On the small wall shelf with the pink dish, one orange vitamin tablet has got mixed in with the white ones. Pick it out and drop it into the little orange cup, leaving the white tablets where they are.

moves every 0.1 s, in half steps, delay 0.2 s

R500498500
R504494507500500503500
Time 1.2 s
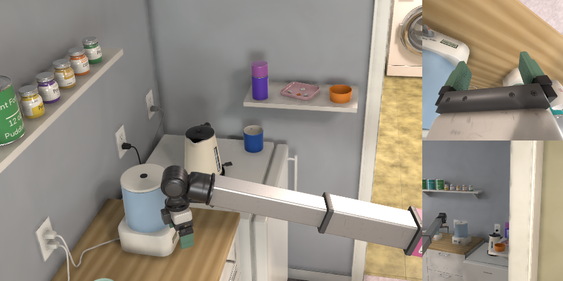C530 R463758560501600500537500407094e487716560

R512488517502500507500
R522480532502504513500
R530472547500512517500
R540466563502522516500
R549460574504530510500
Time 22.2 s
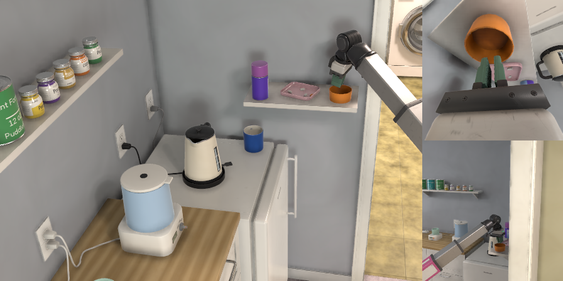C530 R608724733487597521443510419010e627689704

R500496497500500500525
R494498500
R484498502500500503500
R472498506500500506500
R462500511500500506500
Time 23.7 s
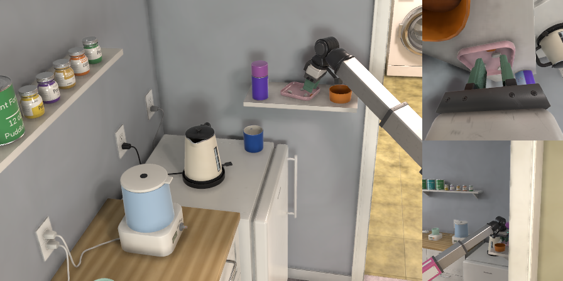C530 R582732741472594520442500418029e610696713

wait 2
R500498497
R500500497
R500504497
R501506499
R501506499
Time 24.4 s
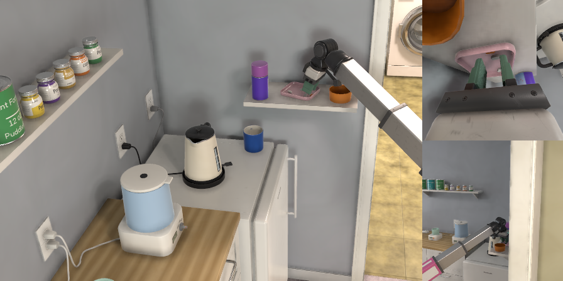C530 R582733741472594520443500418029e609697713

R500506497500500503500
R500506497
R501506499500500500500
R499504499
R500502497
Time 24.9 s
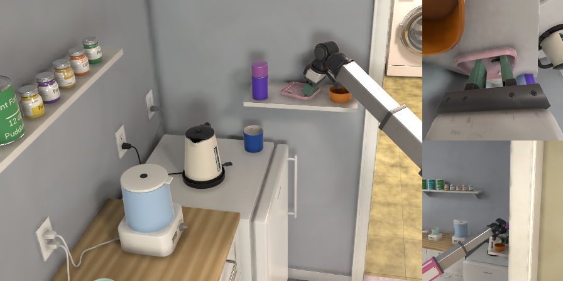C530 R582736741471594520442500418029e610700713

R500502497
R500502497
R500504497
R500502497
R500496497
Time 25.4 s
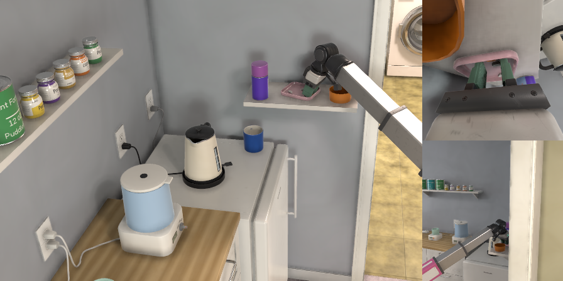C530 R582737741472594520443500418029e610701713

hold
hold
hold
hold
hold
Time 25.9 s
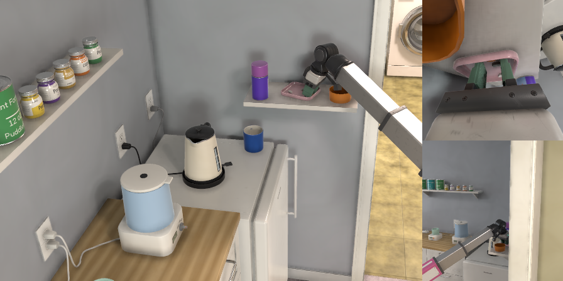C530 R582737741472594520443500418029e610701713

hold
R500494497
hold
hold
hold
R500496497500500500490
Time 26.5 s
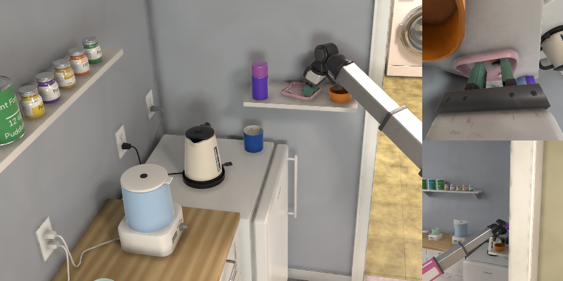C530 R582737741472594520443500418029e610701713

hold
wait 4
R499488499
R499478499
R499464499
R501452496
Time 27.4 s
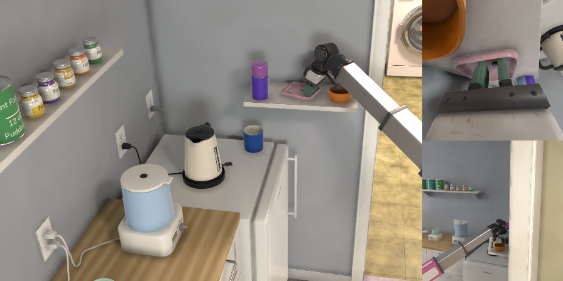C530 R582736741472594519443500418020e610700713

R517444491501500496500
R536446485501500490500
R563466477503502489500
R583488468503502489500
R585498465501502487500
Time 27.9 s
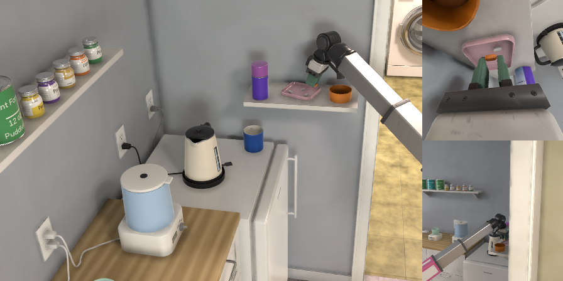C530 R586724740475595520443502418020e612689712

R574502471501500490500
R560504477500500492500
R546504480501502493500
R529504487
R517504491
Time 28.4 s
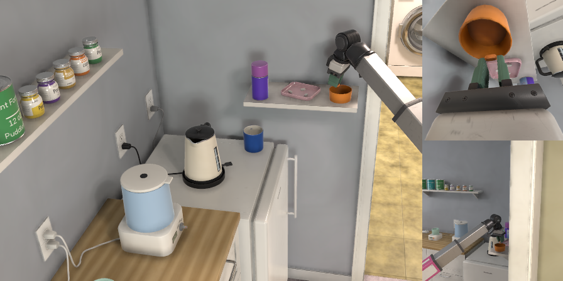C530 R607724733484596521442508419020e627689704

hold
R501498496
hold
hold
hold
R501502499499500499500
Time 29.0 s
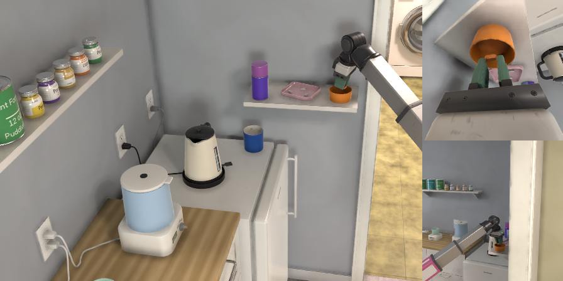C530 R611726732486597522442510419020e630690702

R503512497
R503522497497498497500
R503530497497498497500
R501532499497500497500
R500530497497500497500
R500522497
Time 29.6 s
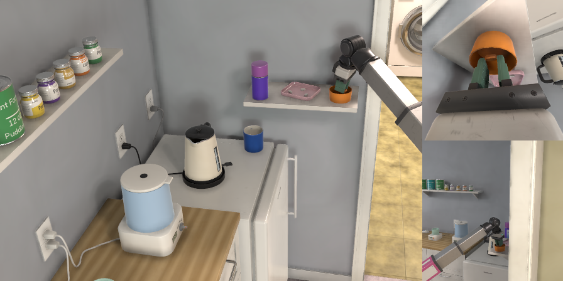C530 R612731732487597520443509419020e630694703

R501512496499500499500
R500504497
hold
hold
hold
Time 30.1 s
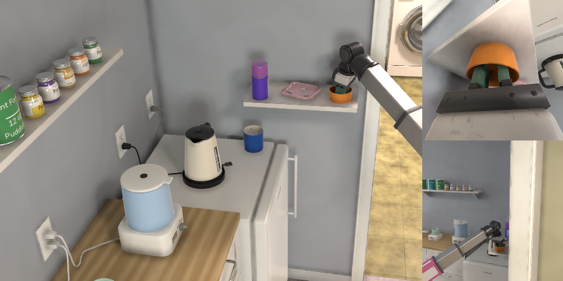C530 R612737732489598518443508419020e630699704

R500496497500500500504
hold
R498490496
R498480496503500500500
R500468497504500501500
R500454497506500503500
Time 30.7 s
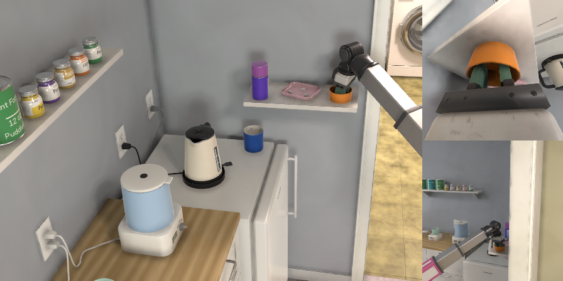C530 R612736732489598518443508419024e630699704

R499454499504500504500
R499466499503500503500
R499478499
R500488497
hold
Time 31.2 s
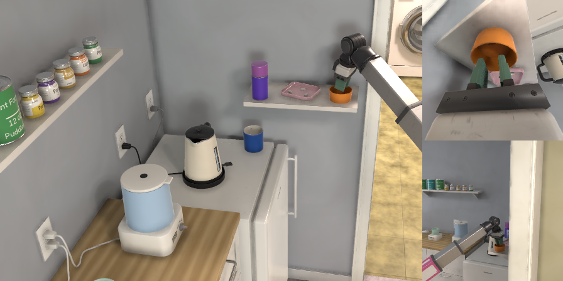C530 R612727732487597521442510419024e630691703

hold
hold
R501492490501500501540
R505484483504500501540
R509476473506500503540
R512468461506500503540
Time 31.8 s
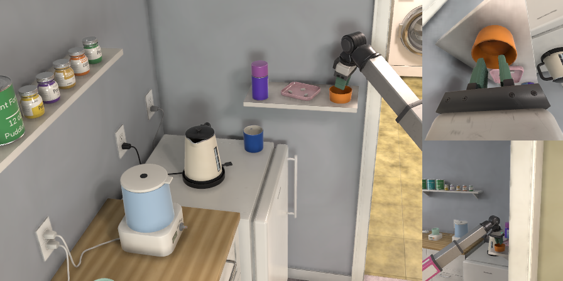C530 R612725731487597522442510419024e630690702

R514460453507500504512
R516456449507500504500
R514462453507500504500
R513468460504500504500
R509476473503500503500
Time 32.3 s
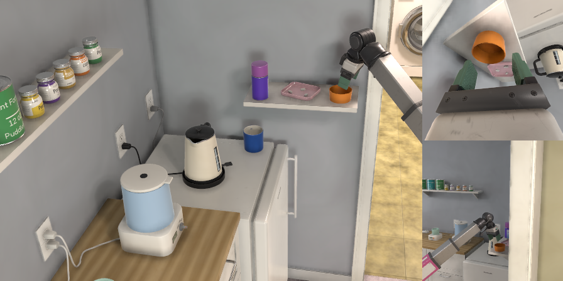C530 R616717721484595527442513420070e635684690

R505484483
R501490490501500501500
hold
hold
hold
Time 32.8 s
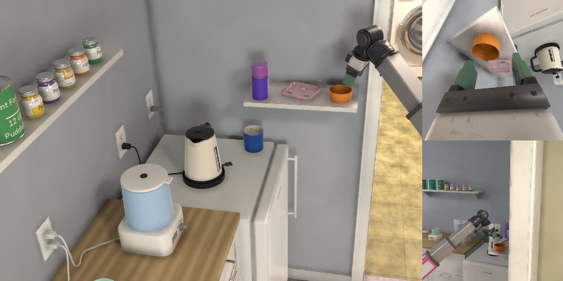C530 R618712715481594530442514420070e639680683

hold
hold
hold
hold
hold
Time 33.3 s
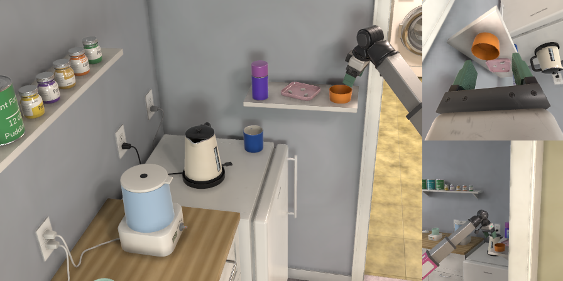C530 R618712715481593530442514420070e639680683

hold
hold
hold
hold
hold
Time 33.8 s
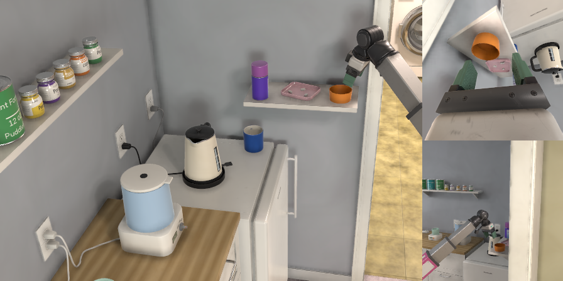C530 R618712715481593530442514420070e639680683

done
